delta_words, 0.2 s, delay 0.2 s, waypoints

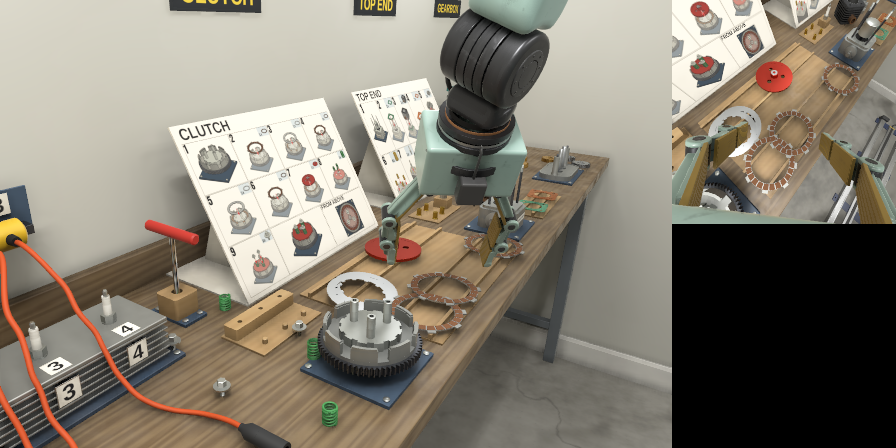R 167 338 754, -1 89 46, 100 1 0, 135. Camera 1250, 1 36 93, 100 -2 0

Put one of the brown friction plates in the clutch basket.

R right 16 down 15 away 26 tipnear 1 cw 1
